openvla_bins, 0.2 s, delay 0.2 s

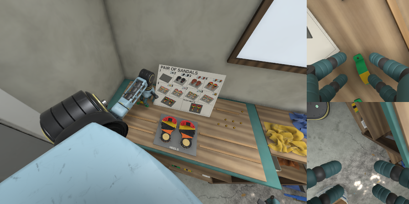R 426 438 426, 13 49 86, 71 -65 27, 38, tips 19 -27 111, 19 27 111, -19 27 111, -19 -26 111. L -33 -9 776, 1 60 80, -75 53 -39, 30, tips 18 23 131, 19 -24 131, -19 -24 131, -19 23 131. Base. Head 46 53. Camera 1564, 0 -60 -80

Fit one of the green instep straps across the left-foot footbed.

128 128 128 128 128 128 86 128 128 128 128 128 128 128 128 128 128 128 128 119 126 135 128 115 109 70 128 128 128 128 128 128 128 128 128 128 128 128 128 128 128 128 128
